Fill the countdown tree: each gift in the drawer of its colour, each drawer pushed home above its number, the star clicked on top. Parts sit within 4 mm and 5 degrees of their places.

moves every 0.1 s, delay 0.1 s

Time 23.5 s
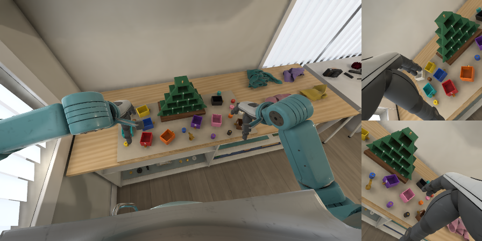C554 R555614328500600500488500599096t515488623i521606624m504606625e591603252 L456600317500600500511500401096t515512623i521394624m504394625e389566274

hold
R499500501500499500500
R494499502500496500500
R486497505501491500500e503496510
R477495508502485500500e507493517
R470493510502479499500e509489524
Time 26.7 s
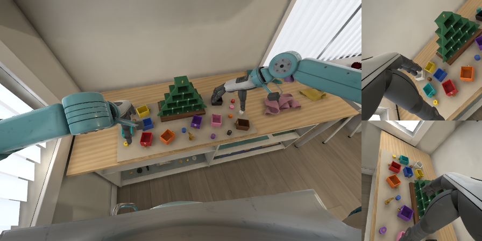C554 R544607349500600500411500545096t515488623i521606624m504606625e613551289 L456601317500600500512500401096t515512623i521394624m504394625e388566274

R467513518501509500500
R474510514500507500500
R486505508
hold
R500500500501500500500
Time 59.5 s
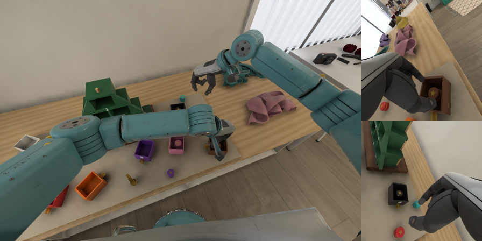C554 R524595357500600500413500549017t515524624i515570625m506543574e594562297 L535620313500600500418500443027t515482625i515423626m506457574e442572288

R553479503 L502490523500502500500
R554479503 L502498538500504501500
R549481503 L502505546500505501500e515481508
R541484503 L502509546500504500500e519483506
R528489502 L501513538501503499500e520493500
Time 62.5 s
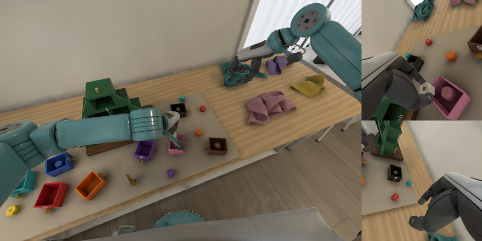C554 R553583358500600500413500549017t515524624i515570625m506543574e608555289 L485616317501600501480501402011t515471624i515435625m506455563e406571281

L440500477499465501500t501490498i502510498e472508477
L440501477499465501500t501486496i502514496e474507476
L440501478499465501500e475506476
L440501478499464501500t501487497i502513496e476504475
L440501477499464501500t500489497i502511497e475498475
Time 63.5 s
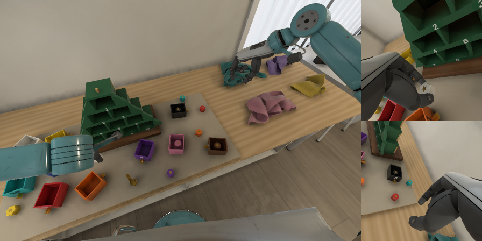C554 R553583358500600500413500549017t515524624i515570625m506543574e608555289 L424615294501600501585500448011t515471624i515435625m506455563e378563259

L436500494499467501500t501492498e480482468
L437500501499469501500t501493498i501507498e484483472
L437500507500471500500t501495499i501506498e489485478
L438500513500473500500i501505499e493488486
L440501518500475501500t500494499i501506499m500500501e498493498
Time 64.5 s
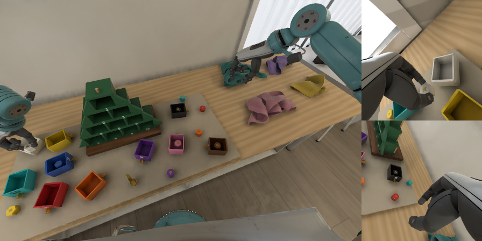C554 R553583358500600500413500549017t515524624i515570625m506543574e608555289 L359616307501600499593499538011t515472624i515435625m506455563e369552246

L470505516t501495499i501506499
L484504510t501495499i501504499m500500502
Lt500496499i500504499
Lt500497499i500503499m500501503
Lm500501503
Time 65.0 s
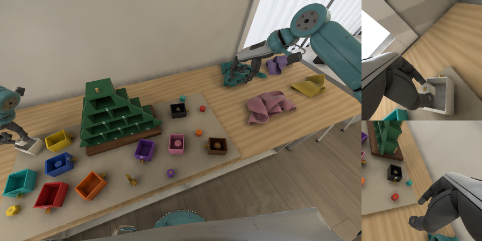C554 R553583358500600500413500549017t515524624i515570625m506543574e608555289 L348618312500600500592500538012t515472624i515435625m506455565e371553251

L500502500t501495499i501505499
L500511501t501492498i501508498m500500501
L501520503500499500500t501490498i501510498m500499498
L501523503
L500521501m500500497
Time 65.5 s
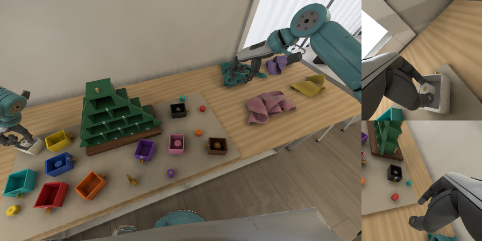C554 R553583358500600500413500549017t515524624i515570625m506543574e608555289 L348623313500600500592500539011t515471624i515435625m506456566e372555252

L500512500t500493499i501508498m500499498
L500504499t500495499i501506498
L500500500t500496499i501504499m500500501
Lt500497499i500503499m500501503
Lt500498500i500502500m500500502
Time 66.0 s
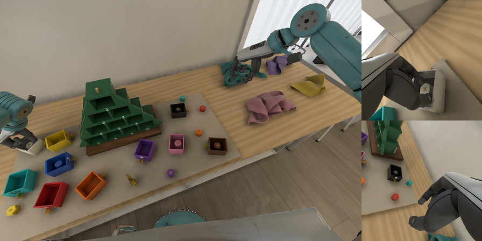C554 R553583358500600500413500549017t515524624i515570625m506543574e608555289 L348628313500600500592500539012t515472624i515435625m506455564e373557253

Lt500499500i500501500m500499500
L500499500t501500500i501500500m500500498
Lt500501500i500499500m500500498
L500499500t500502500i500498500
L500495500t500503500i500498500
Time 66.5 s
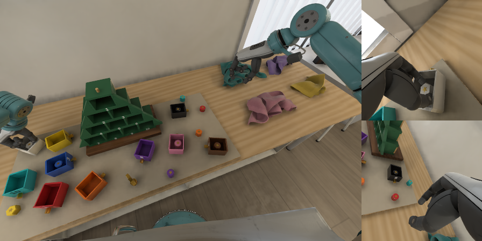C554 R553583358500600500413500549017t515524624i515570625m506543574e608555289 L348627313500600500592500539014t515474625i515433626m507455564e373557253

L500490500t500504500i500497500m500500501
L500484500t500502500m500501505
L500481500m500501507e496489498
L500487500m500501507
L500495500m500500505
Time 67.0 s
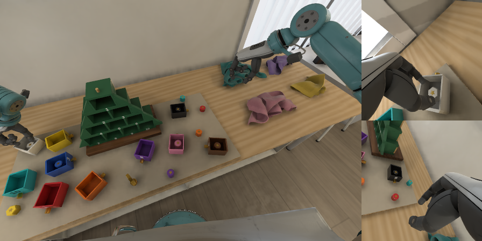C554 R553583358500600500413500549017t515524624i515570625m506543574e608555289 L348620313500600500592500539019t515477625i515430626m507457570e372554252

Lm500500502
Lm500500502
Lt500496500i500503500
L500502500t500494500i500506500
L500505500499500501500t500494500
L500506499t500494500i500506500
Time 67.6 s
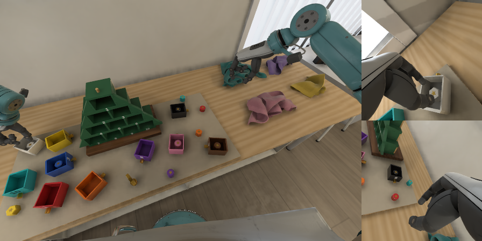C554 R553584358500600500413500549017t515524624i515570625m506543574e608555289 L348620313500600500592500539012t515473625i515434626m507457574e372554252

L501505499500500501500t501492498i501508498
L501505500500500501500t500498500i500502500
L500505500
L500505500499500501500
L500505500499500502500
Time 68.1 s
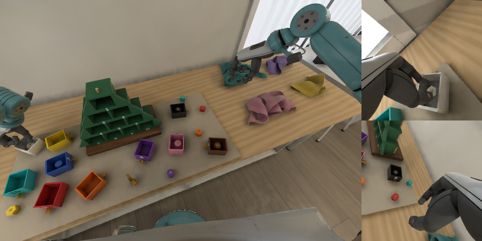C554 R553584358500600500413500549017t515524624i515570625m506543574e608555289 L348624313498600499592502539006t515468625i516438626m507457574e373555253

L500505500
L500505500
L500506500
L500506500
hold
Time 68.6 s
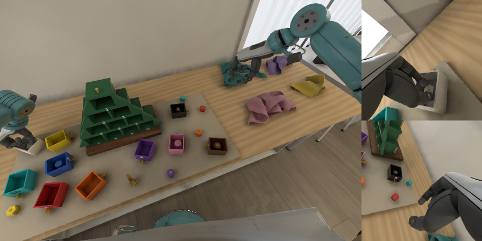C554 R553584358500600500413500549017t515524624i515570625m506543574e608555289 L348626313497600498592504539006t515468625i516438626m507457574e373557254

hold
L501502500500505500500
L501502500500510500500
L501502500500512500500i500501499
L501502500500512500500
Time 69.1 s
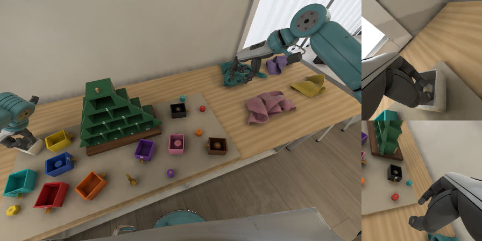C554 R553584358500600500413500549017t515524624i515570625m506543574e608555290 L348626313496600499596504528006t515468625i516438626m507457574e372556251

L501502501500509500500t500501499
L500501500
L500498500
L500494500t500497499i500502499
L500487500t501493499i501505499m500500498
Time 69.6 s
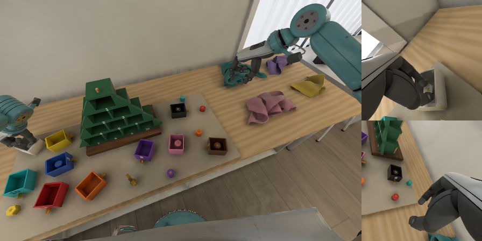C554 R553584358500600499413500549017t515524624i515570625m506543574e608555289 L348626313496600499598504521006t515469624i516438625m507457574e371555249

L500481500t501493499i501505499m500500497
L500486500t500494499i500505499m500500497
Lt499505501i499496501m500500502
L500500500m500500502
Lm500500502
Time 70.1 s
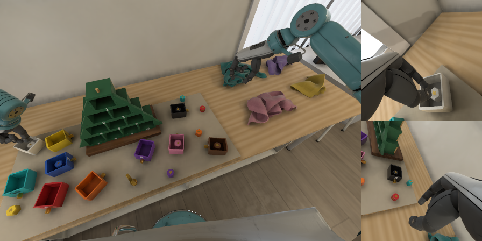C554 R553584358500600500413500549017t515524624i515570625m506543574e608555289 L348620313496600499598504521000t515464623i516441624m507457573e370553248

R499501499t500497500i500503500 Lt500502501m499500501
R490505489500498500500t500492500i500508500
R480511477500496500500 Lm500500501
R470516466500494500500i500504500
R465519460500492500500
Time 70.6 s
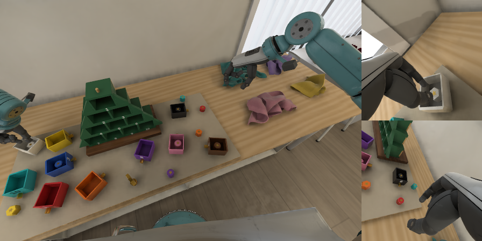C554 R545588350500600500410500544028t515517624i515577625m506544574e610558287 L348620313496600499598504521005t515468624i516439625m506457574e370553248

R463521457500491500500
R462521456499490500500
R462521456499489500500e495511500
R462521457500488500500
R462520457500488501500
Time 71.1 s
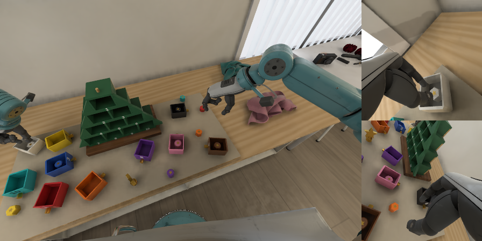C554 R525599326501600500403501526029t515516624i515577625m506544574e608564286 L348620313496600499598504521005t515468624i516439625m506457575e370553248

R462520456500489501500
R462521456500489500500
R462520457500488500500
R462520457499489500500
R462521457499490500500
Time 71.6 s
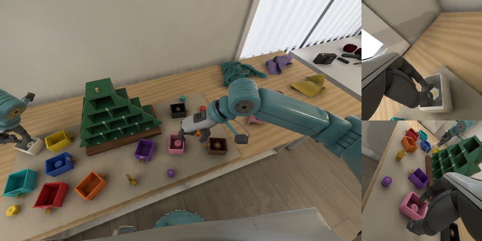C554 R505610303501600500400501505029t515516624i515577625m506544574e597575288 L348620313496600499598504521005t515468624i516439625m506457575e370553248

R464522459500491501500
R468523463500493501500
R477523474500495500500
R487522485500497500500
R495514494
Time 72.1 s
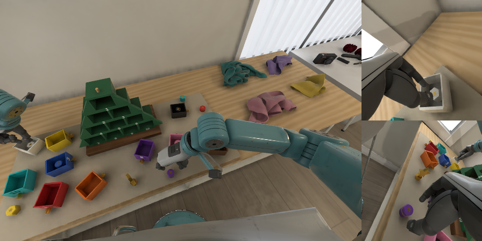C554 R490622286501600500400501494029t515516624i515577625m506544574e584586287 L348620313496600499598504521005t515468624i516439625m506457575e370553248

R499506498
hold
hold
R500509501500499500500t500502500i500498500
R499517501t500508500i500492500
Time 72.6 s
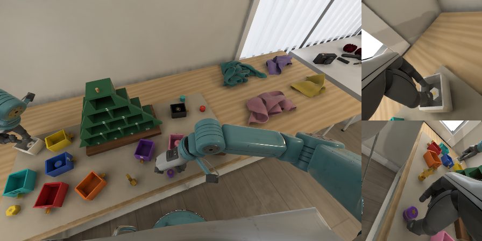C554 R490624286500600500400500493029t515517624i515577625m506544574e584587286 L348620313496600499598504521005t515468624i516439625m506457575e370553248

R500514500t500505501i500494500
R500505500t501508499i501492499m500500499
Rt501500500i500498500m499500500
Rt500503500i500496500m500500501
Rm500500501
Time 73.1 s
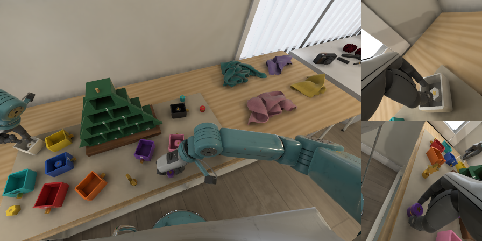C554 R490628286500600500400500493017t515524624i515569625m506543574e584588285 L348620313496600499598504521005t515468624i516439625m506457575e370553248

R499497501500499501500t500503500i500497500
R496482503500494501500t500504499i500496499m500500499
R491467508500488500500t501516496i502484495m500500497
R477466520500478499500t500500501i499500500m500501500
R463473531500470499500t501507498i501493498m500500499
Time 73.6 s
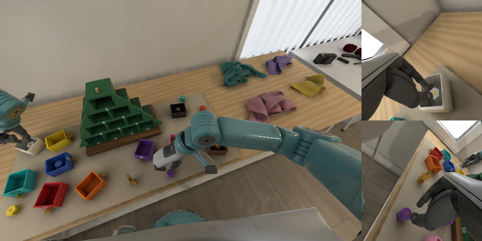C554 R485618290500600500403500475001t516534623i516558623m506544573e577582294 L348620313496600499598504521005t515468624i516439625m506457575e370553248

R456484537500469500500t500494502i499508503m500500502
R456495536500471501500t499496501i499506502m500500501
R464504529500478501500
R474508521500485500500
R486506512501492500500
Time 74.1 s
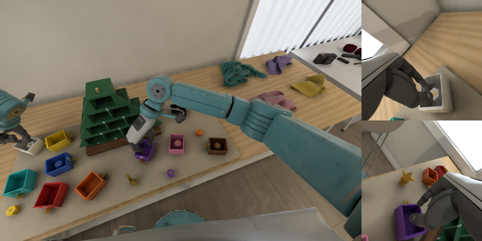C554 R466615306500600499423499436010t515529624i515565626m506544574e551572302 L348620313496600499598504521005t515468624i516439625m506457575e370553248

R496503505
hold
hold
hold
R500500500
R503497497500503500500t500495500i500504500
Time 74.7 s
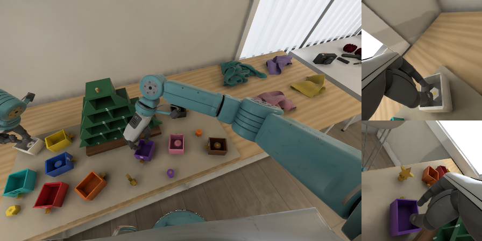C554 R464616308500600500426500432011t515529624i515565626m506544574e545571302 L348620313496600499598504521005t515468624i516439625m506457575e370553248

R511492491500507500500t500490500i500510500
R522492483500514500500t500489500i500511500
R534500473500524500500 L500499500
R541508466500531500500
R542512463499533500500
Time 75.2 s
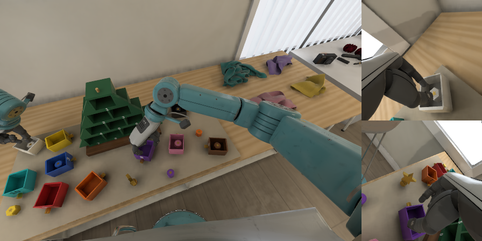C554 R473614301500600501414501450027t515518624i515576626m506544574e560575301 L348620313496600499598504521005t515468624i516439625m506457575e370553248

R537514465499530500500
R526518475499521500500
R515518486499512500500
R506511494500505500500
hold
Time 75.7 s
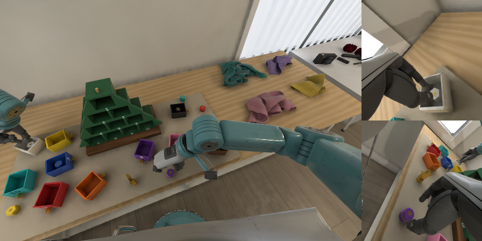C554 R489623286500600500400500494028t515517624i515577626m506544574e584585288 L348620313496600499598504521005t515468624i516439625m506457575e370553248

hold
R500510501t500502500i500498500
R501518501499499500500t500507500i500492500
R501515501t501505500i500494500
Rt501509499i501491498m500500499
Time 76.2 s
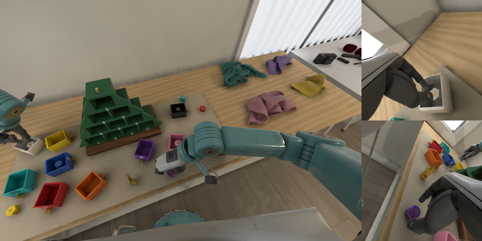C554 R490627286500600500400500493025t515519624i515574626m506544574e585586287 L348620313496600499598504521005t515468624i516439625m506457575e370553248

R500501500t500501500i500497500m500499500
Rt500503500i500496500m500500501
Rt499502501m500500501
R499497501500499500500t500503500
R496481503500494500500t501509498i501491498m500500499
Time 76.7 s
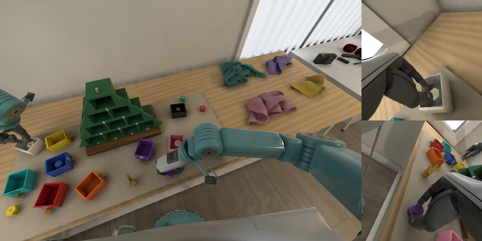C554 R490629286500600500400500493014t515526624i516566625m506543575e585586287 L348620313496600499598504521005t515468624i516439625m506457575e370553248

R491466508500488500500t501518495i502481495m500500497
R477466520500478499500t502520494i503480493
R463474532500471499500t501517495i502483494m500500497
R456485537500469500500t501514496i502487496m500500497
R456496536500471501500t501509498i501492498m500500497
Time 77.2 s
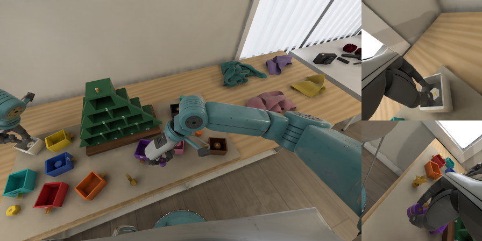C554 R480616294501600500407501464010t515528624i516563625m506543571e571577299 L348620313496600499598504521005t515468624i516439625m506457575e370553248

R464504529500477501500t501506499i501494499m500500497
R474507522500485500500t500504499i500495499m500500497
R487506513500493500500t500503499i500496499m500500497
R496503505t500502499i500497499m500501499
R500501501501500500500t500502500i500498500m500500501
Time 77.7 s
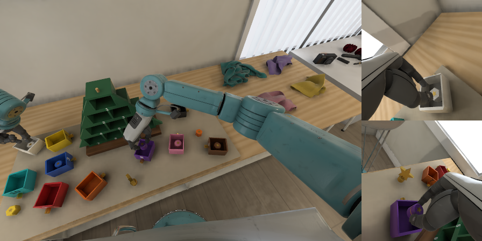C554 R464616308500600499426499433012t515527624i515564625m507544566e545570302 L348620313496600499598504521005t515468624i516439625m506457575e370553248

Rt500502500i500499500m500500503
R500502500t500504499i500497499
R501512501t500504499i501496499
R501523501m500500501
R501526500t500503500m500500502
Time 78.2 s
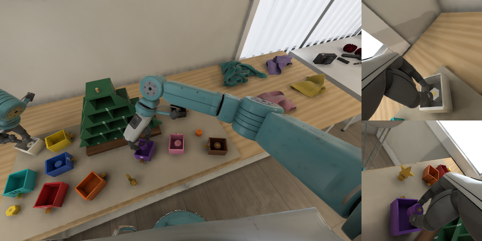C554 R464620308501600499426500433012t515527624i515565626m507544569e544572301 L348620313496600499598504521005t515468624i516439625m506457575e370553248

R500522500
R500513500
Ri500497499
R500501500t500502500
Ri500498500m500500501
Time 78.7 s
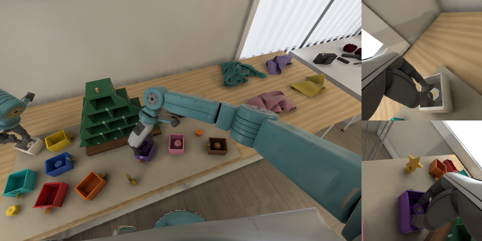C554 R464627308500600499426500433012t515527625i515564625m507544570e544574299 L348620313496600499598504521005t515468624i516439625m506457575e370553248

R500500500 L501500500t500503500i500497500
R500499500t500501500i500499500 L509494497500505499500t500508500i500491500
Rt500499500i500500499m500500499 L521487494500512499500t500514500i500486500
R500499500i500501500 L536487489500522500500t500513500i499488500
R500498500t500498500i500502500 L550491485500532500500
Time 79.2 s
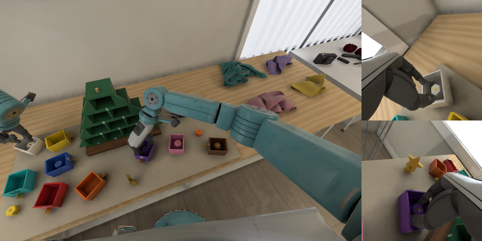C554 R464627308501600499426500433013t515526625i515565626m507544571e544574299 L352617312497600500599503512017t515475625i516430625m506457575e368552245

R500495500t500498500i500503500 L556495483500539499500i500497500
R500490500t500497500i500504500m500500501 L556497483500542499500
R500485500m500500502 L553499484500542499500
R501480500500501500500t501499500i500502500 L550499486499543498500
R510474501500506500500m499500502 L548499486499543498500
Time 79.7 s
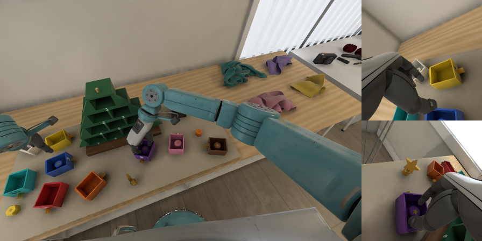C554 R464623308500600500426500433018t514523625i515569626m507544571e544573300 L380614304497600502584504446029t515484624i515423625m506457575e364546230

R521468503500513500500m499500502 L547498486500543499500
R534464506500523500500e552491508 L548498487500543499500
R544463507500531500500m500500501 L547499487499543499500
R548463507499537500500 L548499487499543499500
R548463506499540500500 L549499488500543499500
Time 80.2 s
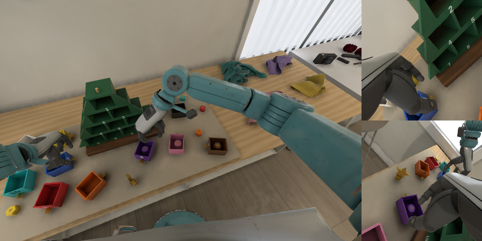C554 R480604311500600501406500466019t515523625i515570626m506543574e572568303 L408614296500600501513501401029t515484624i515423625m506457575e363541220

R546464506499541500500 L551499491500543499500
R544464506499541500500 L554499494500542500500e502512523
R544465506499542500500 L558499498500541500500e504516537
R545466506500542500500 L561500501499539500500
R546465507500542500500 L562501506499530500500
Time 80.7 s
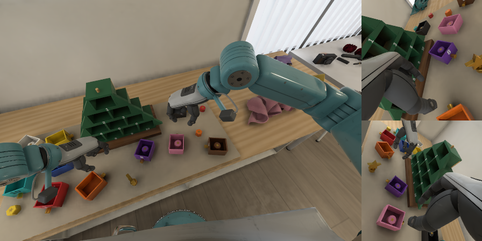C554 R505585314500600500409500541019t515523625i515570626m506543574e597559297 L438613292500600501440501420029t515484624i515423625m506457575e365548236

R546464507499542500500 L562501511500519500500
R547463507499539500500 L561501516500509500500
R547463507499536500500 L560502520
R542468506499529499500 L558502524e545521553
R534474505499521499500 L557503526e549516548
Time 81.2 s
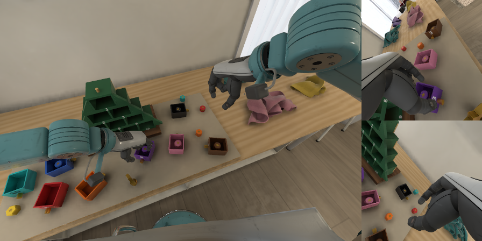C554 R527567318499600501453499588019t515523625i515570626m506543574e607548293 L467614299500600499422500438029t515484624i515423625m506457575e379560262

R520484503499512499500 L557503528e552513542
L557503529e553511536
L555504532e554507530
L552505534e554505525
L549507535e552503519
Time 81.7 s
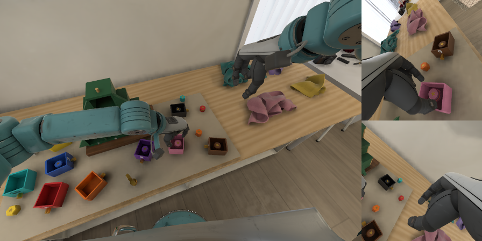C554 R537560319500600500472500596019t515523625i515570626m506543574e610543291 L501616316500600499422499437029t515484624i515423625m506457575e413567286

L544510534e549502514
L532515526e537504506
L518519516e523507501
L507514508
hold
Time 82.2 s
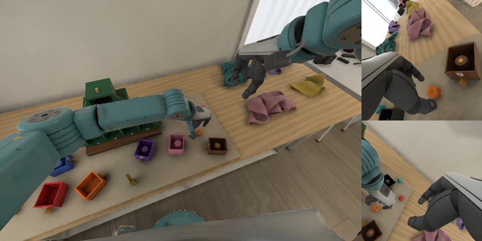C554 R537560319500600500472500596019t515523625i515570626m506543574e609543291 L518622328500600499422499437029t515484624i515423625m506457575e430568290

hold
hold
L500512500t500494500i500504500
L500521500t500488500i500510500
L500517500i500511500
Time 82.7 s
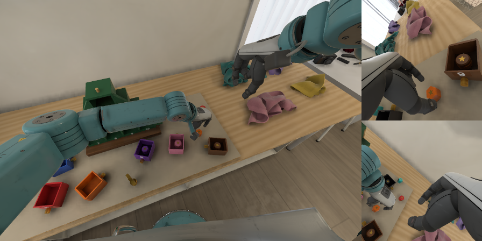C554 R537560319500600500472500596019t515523625i515570626m506543574e609543291 L518627329500600500422500437025t515481625i515425625m506457575e431571289

L499507500t501492498i501507499m500500499
Lt500499500i500501500
L500500500t500499500i500502500
Lt501486496i501515496m500500498
L499497499500501499500t503474491i504526491m500500497
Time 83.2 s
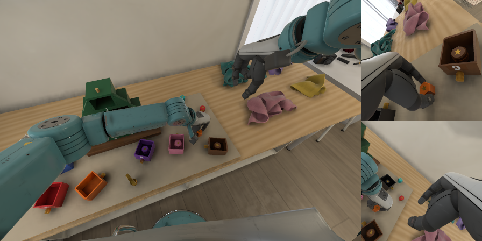C554 R537560319500600500472500596019t515523625i515570626m506543574e609543291 L518630329500600500422500437013t515473624i516433625m506457574e431572288

L494483494501508499500t503472489i504527489m500500497
L487469487501517500500t502475491i503525490m500500497
L476464476500529501500t502477492i501523491m500500497
L467465466500538501500t504479493i503520493m500500497
L464469462500543500500t503484495i503515495m500500497
